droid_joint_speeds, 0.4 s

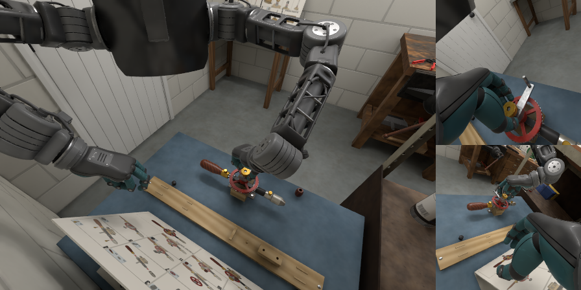R joints 122 46 -134 109 -45 36 132, 486 -125 193, 0 0 -100, 18 98 0, 42, tips 15 18 124, 23 76 125, 6 76 125, -10 40 66. L joints 93 38 -110 85 125 -94 -127, 467 197 120, 1 0 -100, 98 19 1, 32, tips 14 -24 124, 24 -70 125, 6 -70 125, -10 -41 66. Torso joints 419. Base. Camera 785 28 614, -66 16 -73, 23 97 1

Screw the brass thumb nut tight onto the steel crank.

[-0.01, 0.00, 0.00, 0.00, -0.01, 0.00, 0.00, 0.56, 0.000, 0.000, 0.000, 0.000, 0.000, 0.000, 0.000, 0.000, 0.000, 0.000, 0.000, 0.000, 0.04, 0.63, -0.03, 0.51, 0.14, 1.13, 1.56, 0.67, 0.000, 0.000, 0.000, 0.000, 0.000, 0.000, 0.000, 0.000, 0.000, 0.000, 0.000, 0.000, 0.003, 0.000, 0.000, 0.000]
